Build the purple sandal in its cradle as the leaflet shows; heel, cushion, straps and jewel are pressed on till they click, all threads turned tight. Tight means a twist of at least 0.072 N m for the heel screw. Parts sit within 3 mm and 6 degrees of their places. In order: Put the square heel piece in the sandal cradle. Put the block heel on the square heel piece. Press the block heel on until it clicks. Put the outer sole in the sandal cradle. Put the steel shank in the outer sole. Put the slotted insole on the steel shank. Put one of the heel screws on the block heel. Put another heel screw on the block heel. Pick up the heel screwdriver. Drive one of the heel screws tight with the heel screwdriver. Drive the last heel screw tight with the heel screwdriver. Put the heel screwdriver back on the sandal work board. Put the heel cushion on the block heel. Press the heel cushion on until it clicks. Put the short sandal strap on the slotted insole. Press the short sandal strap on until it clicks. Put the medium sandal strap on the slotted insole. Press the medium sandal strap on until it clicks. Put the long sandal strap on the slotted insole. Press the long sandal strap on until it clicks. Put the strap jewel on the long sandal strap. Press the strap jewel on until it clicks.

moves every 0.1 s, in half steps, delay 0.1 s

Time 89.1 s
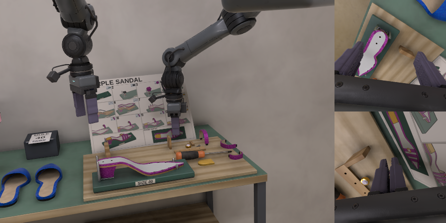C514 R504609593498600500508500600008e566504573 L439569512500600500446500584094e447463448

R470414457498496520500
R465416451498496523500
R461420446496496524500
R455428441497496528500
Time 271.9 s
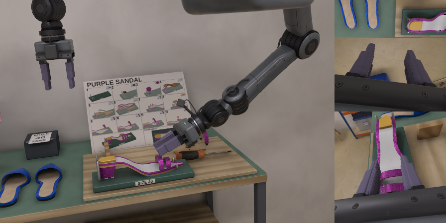C514 R488600520413545479477501597038e609525551 L425543505500600501600500505056e420445437

R498502501505498482500
R498502501505500482500
R497502499504500483500
R499506498502500489500
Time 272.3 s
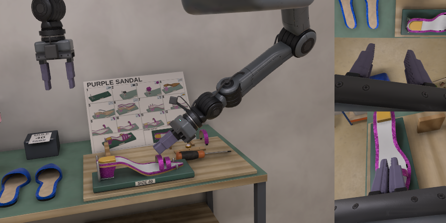C514 R488600520420558481477500597000e607524554 L425543505500600501600500505056e420445437

R500512500
R502514499
R502512499
hold
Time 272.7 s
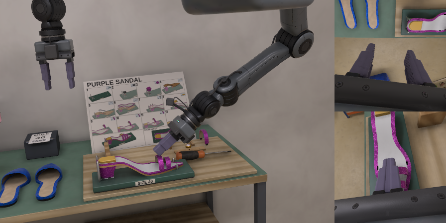C514 R488602520423562482477500597000e606524554 L425543505500600501600500505056e420445437

hold
hold
R507512500
R509518499
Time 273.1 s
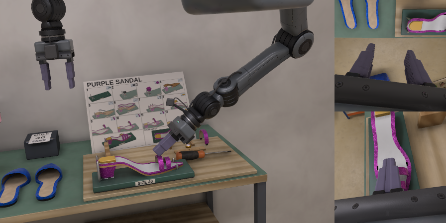C514 R488602520423561482477500597000e606525554 L425543505500600501600500505056e420445437

R511524498
R512528497
R515534498
R519538497
